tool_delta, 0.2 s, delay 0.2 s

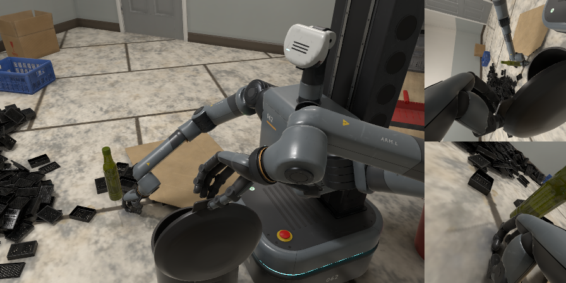R -355 1076 1081, 0 100 0, -87 0 50, 1, tips 17 33 107, 25 55 109, 6 45 65, -13 41 58. L -3 457 497, -63 76 -15, 29 5 -96, 10, tips 17 -34 123, 25 -60 124, 6 -60 124, -14 -60 121. Camera 1075, 0 55 84, 100 0 0

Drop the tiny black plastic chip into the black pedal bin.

R500500479500500501499t501503499i500497499m500500500r500500500 L500500500500500500499t500500500i500500500m500500500r500500500
